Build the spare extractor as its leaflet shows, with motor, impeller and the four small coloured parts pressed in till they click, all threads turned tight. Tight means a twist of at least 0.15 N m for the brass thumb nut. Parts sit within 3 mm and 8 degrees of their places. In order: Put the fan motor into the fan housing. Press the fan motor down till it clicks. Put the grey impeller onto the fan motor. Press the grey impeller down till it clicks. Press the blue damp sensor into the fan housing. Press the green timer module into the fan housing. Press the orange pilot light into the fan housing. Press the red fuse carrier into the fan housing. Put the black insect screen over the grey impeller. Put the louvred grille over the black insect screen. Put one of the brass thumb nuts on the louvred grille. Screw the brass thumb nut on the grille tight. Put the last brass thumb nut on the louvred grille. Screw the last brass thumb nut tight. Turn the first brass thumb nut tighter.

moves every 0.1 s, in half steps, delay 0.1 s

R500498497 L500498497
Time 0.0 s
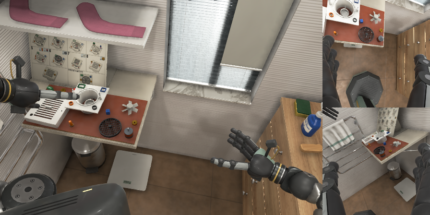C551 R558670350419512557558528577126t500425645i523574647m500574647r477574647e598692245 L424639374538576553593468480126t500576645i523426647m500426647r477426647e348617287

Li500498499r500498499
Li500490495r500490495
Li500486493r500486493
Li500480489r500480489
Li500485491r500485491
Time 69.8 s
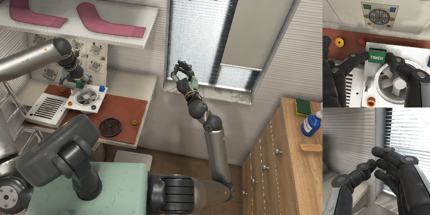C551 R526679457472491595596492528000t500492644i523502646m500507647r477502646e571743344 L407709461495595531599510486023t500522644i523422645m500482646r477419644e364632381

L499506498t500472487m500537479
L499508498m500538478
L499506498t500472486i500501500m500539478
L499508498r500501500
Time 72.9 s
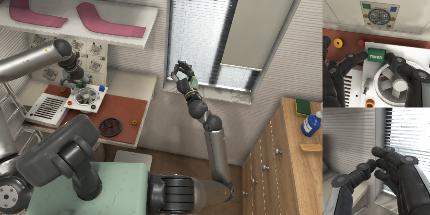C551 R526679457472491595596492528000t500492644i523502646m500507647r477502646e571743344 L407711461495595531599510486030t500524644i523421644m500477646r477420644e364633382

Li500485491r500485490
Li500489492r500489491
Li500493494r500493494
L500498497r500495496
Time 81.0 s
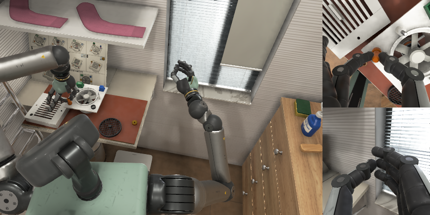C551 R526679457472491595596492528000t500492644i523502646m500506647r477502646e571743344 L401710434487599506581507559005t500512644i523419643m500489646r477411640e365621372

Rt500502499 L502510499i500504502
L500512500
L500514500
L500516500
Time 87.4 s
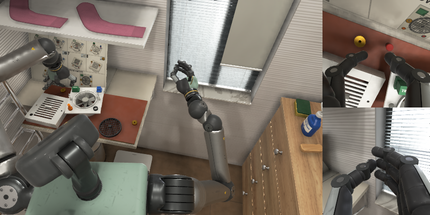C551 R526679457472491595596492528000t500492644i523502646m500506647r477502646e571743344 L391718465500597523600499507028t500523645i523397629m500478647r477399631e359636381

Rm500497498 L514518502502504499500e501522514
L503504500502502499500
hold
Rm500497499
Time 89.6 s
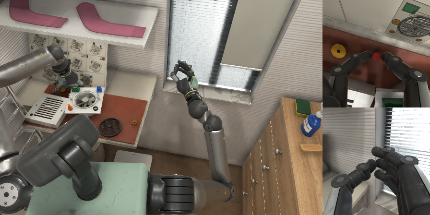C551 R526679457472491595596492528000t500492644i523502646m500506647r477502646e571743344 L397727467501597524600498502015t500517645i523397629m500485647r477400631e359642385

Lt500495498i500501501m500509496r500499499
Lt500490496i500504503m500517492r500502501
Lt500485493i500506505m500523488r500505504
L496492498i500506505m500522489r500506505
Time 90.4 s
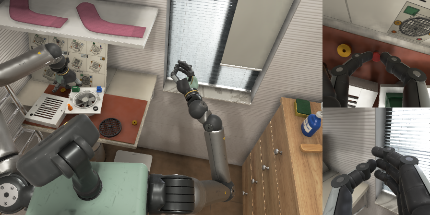C551 R526679457472491595596492528000t500492644i523502646m500506647r477502646e571743344 L394724467501597524600499500010t500515644i523406636m500487646r477409639e358641384

L453484489499512498500m500523489r500505503
L465478482500512500500i500504502r500504503
L473470473498512501500i500504502
L483458463498516501500i500505503r500502501
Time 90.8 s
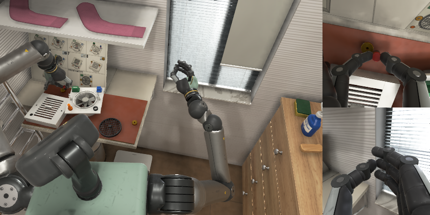C551 R526679457472491595596492528000t500492644i523502646m500506647r477502646e571743344 L384721465504597523600498491010t500515644i523411640m500487646r477413641e353640379

L491452453498520501500i500505503r500498499
L497448448498522501500
L504450448497522500500r500500499
L508454452497520500500r500500499
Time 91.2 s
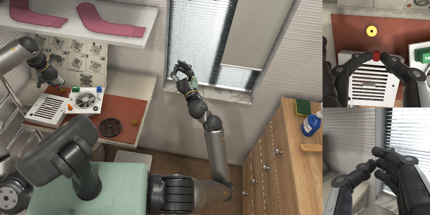C551 R526679457472491595596492528000t500492644i523502646m500506647r477502646e571743344 L381711456506597522597499477010t500515644i523417643m500487646r477413641e347636371

L515458457498520501500r500501500
L520464461498520501500r500505502e498480478
L525470461497518500500r500507504e501480482
L532474464499518498500
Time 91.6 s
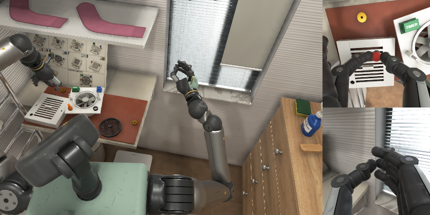C551 R526679457472491595596492528000t500492644i523502646m500506647r477502646e570743344 L384702446509598520592499462010t500515644i523418644m500487646r477414641e345631365

L539476466499520498500r500505502
L546480468500520500500
L553482470500522500500
Rm500497498 L557488472500524500500
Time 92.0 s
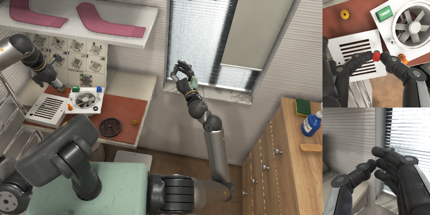C551 R526679457472491595596492528000t500492644i523502646m500506647r477502646e570743344 L392697439512598518586499449010t500515644i523418644m500487646r477422645e345628362

L560492475499522498500
L568496476500522497500
Rm500497499 L579500477502526499500
L582504478502526499500e529488517
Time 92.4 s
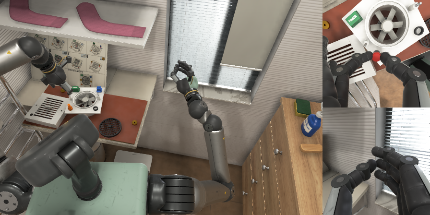C551 R526679457472491595596492528000t500492644i523502646m500507647r477502646e570743344 L406695433515598515576498435010t500515644i523418644m500487646r477422645e348626363

L575506478500524497500
L563508480500520497500
L553516483502516499500
Rm500496499 L544522488502512499500
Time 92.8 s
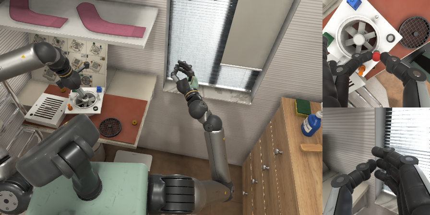C551 R526679457472491595596492528000t500492644i523502646m500507647r477502646e570743344 L423697429519597513563498422010t500515644i523418644m500487646r477422645e354624367

L534526488500510497500
L524530491500510497500
L512534496502508499500
L505530496
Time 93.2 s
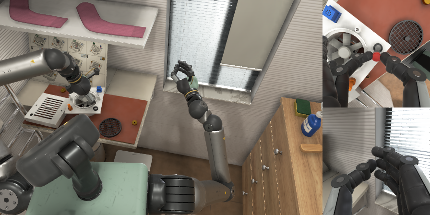C551 R526679457472491595596492528000t500492644i523502646m500506647r477502646e570743344 L431703426521597512556498417010t500515644i523418644m500488646r477422645e356626371

hold
hold
hold
L499502498
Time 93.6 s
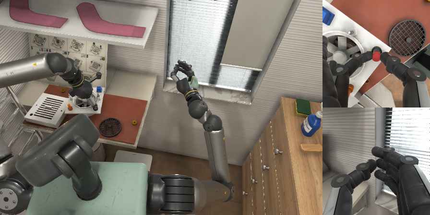C551 R526679457472491595596492528000t500492644i523502646m500506647r477502646e570743344 L431707426521597512554498416010t500515644i523418644m500488646r477422645e356628372

L500504497504502502500
L500506497505502503500
L501506494505500503500
L499506496
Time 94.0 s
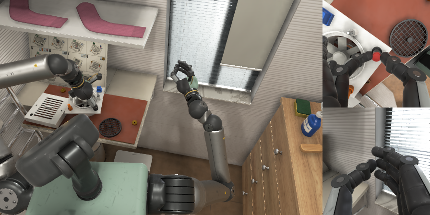C551 R526679457472491595596492528000t500492644i523502646m500506647r477502646e570743344 L432708426520597514553501415010t500515644i523418644m500488646r477422645e356628372

L500506497501500502500
L499506498501500502500
hold
hold
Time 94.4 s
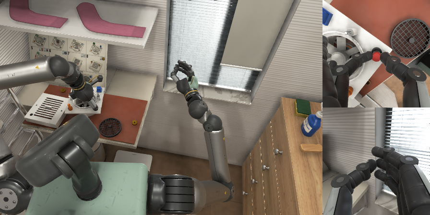C551 R526679457472491595596492528000t500492644i523502646m500506647r477502646e570743344 L432709426518597515554503416010t500515644i523418644m500488646r477422645e356628373

L499502498t500484493m500527486r500499500
L499506498t500475487i500499499m500538475
L499510498t500474486m500540473
L499512498i500501500
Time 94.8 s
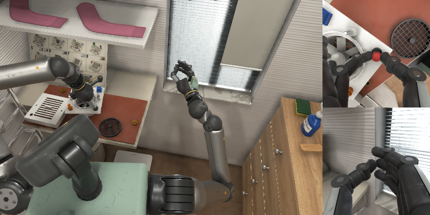C551 R526679457472491595596492528000t500492644i523502646m500506647r477502646e570743344 L432710426518597516554503416009t500515644i523418644m500488646r477421645e356628373

L499512498i500502501r500501500
L497514500i500503501
L496518501
L494518499i500503501m500540473
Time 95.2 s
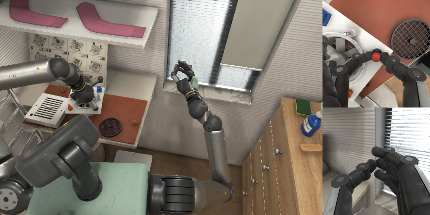C551 R526679457472491595596492528000t500492644i523502646m500506647r477502646e570743344 L432711426519597516554503416009t500514643i523419644m500488646r477422645e356629373

L493520501
L491522502
L493518501
hold
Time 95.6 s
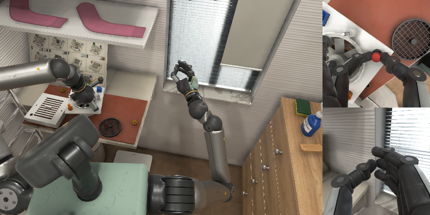C551 R526679457472491595596492528000t500492644i523502646m500506647r477502646e570743344 L432712426519597516553503416009t500514643i523422645m500488646r477422645e356629374

L496512501
L496504498
L497502497
L499500496
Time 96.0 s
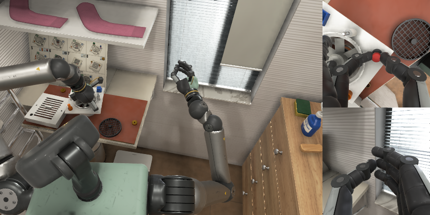C551 R526679457472491595596492528000t500492644i523502646m500506647r477502646e570743344 L432712426519597516554503416009t500514643i523422645m500488646r477422645e356629374

L499498496
hold
hold
Lt500486494m500522489
Lt500501500m500501500
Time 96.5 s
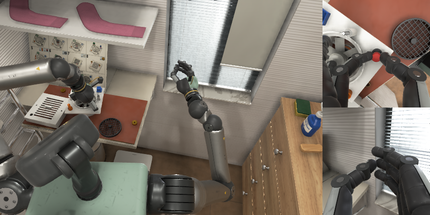C551 R526679457472491595596492528000t500492644i523502646m500506647r477502646e570743344 L432711426518597515554503416009t500514644i523422645m500488646r477422645e356629374

Lm500499500
Lt500501500
hold
Lt500501500i500498499m500500499r500498499
Lt500505500i500497499m500496500r500497499
Lt500512501i500488493m500489500r500487493
Lt500515501i500484490m500486500r500483491
Lt500515501i500484490m500486500r500484490
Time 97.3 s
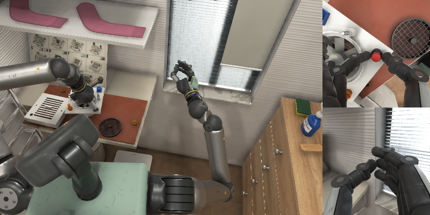C551 R526679457472491595596492528000t500492644i523502646m500506647r477502646e570743344 L432712426518597515554503416021t500520644i523418643m500482646r477418643e356629374

Lt500513500i500487491m500488500r500488491
Lt500513500i500491493m500489500r500495496
Lt500513500m500489500
Lt500513500i500496497m500488500
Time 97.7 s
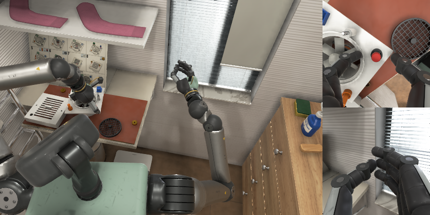C551 R526679457472491595596492528000t500492644i523502646m500506647r477502646e570743344 L432712426518597515554503416051t500535645i523401632m500466646r477404635e356629374

Lt500513500m500488500r500496496
Lt500513500m500488500r500496497
Lt500513500m500488500
Lt500513500m500488500r500496496
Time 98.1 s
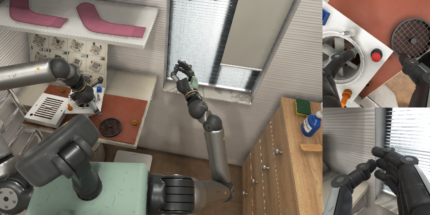C551 R526679457472491595596492528000t500492644i523502646m500506647r477502646e570743344 L432712426518597515554503416079t500550645i523397629m500453647r477401632e356629374

Lt500513500m500488500r500498498
Lt500510500m500489500
Lt500507500m500493500
hold
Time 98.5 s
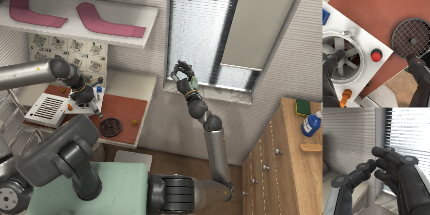C551 R526679457472491595596492528000t500492644i523502646m500506647r477502646e570743344 L432712426518597515554503416107t500563645i523397629m500438647r477397629e356629374

hold
hold
hold
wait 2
L499498498
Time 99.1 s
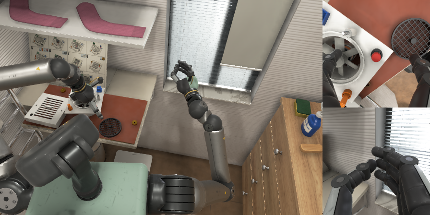C551 R526679457472491595596492528000t500492644i523502646m500506647r477502646e570743344 L432711426518597515554503416115t500567645i523397629m500435647r477397629e356629374

hold
Lt500499500
L500488497e506490495
L500472497500498500500
L502464486498490501500
L504468466496478501500
L509476447493464501500
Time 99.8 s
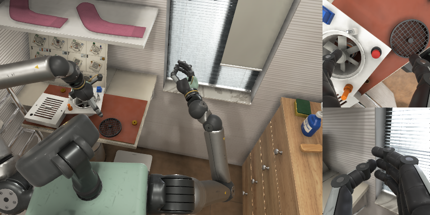C551 R526679457472491595596492528000t500492644i523502646m500506647r477502646e570743344 L432707425518597515557503418114t500566645i523397629m500435647r477397629e357626371

L514484435491450502500
L521496437491444502500
L529506446491446502500
L533518458493448501500e542488517
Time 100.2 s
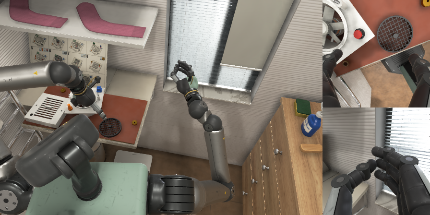C551 R526679457472491595596492528000t500492644i523502646m500506647r477502646e570743344 L435704412511598515581500441114t500566645i523397629m500435647r477397629e359623370

L534524475494452502500
L534532491496456501500
L536538507497454503500
L534542516497458503500
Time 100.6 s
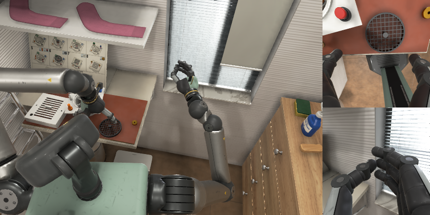C551 R526679457472491595596492528000t500492644i523502646m500506647r477502646e570743344 L442709406504599513597499475114t500566645i523397629m500435647r477397629e369621375

L530538522498464501500
L519526518500476500500
L506512508
hold
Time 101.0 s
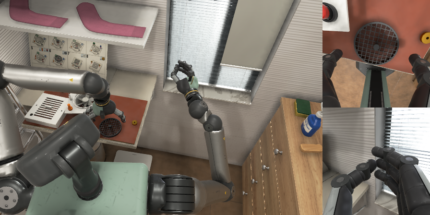C551 R526679457472491595596492528000t500492644i523502646m500506647r477502646e570743344 L449717411499599512600501502114t500566645i523397629m500435647r477397629e380625382

hold
hold
L499514498500498500500
L497530497
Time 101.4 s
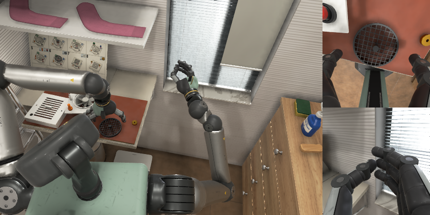C551 R526679457472491595596492528000t500492644i523502646m500506647r477502646e570743344 L449717411499599512600501502114t500566645i523397629m500435647r477397629e380625382

L495540497
L496542498
L497538497
L499530498
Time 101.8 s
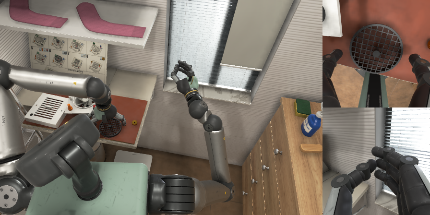C551 R526679457472491595596492528000t500492644i523502646m500506647r477502646e570743344 L448726411499599512600501503114t500566645i523397629m500435647r477397629e381629386

L499514498
hold
L497498497
hold
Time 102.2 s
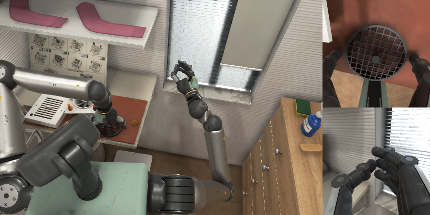C551 R526679457472491595596492528000t500492644i523502646m500506647r477502646e570743344 L448730411499599512600501503114t500566645i523397629m500435647r477397629e381631388

Lt500499500m500501500
Lt500495500m500504500
hold
Lm500504500
Lt500498500m500504500
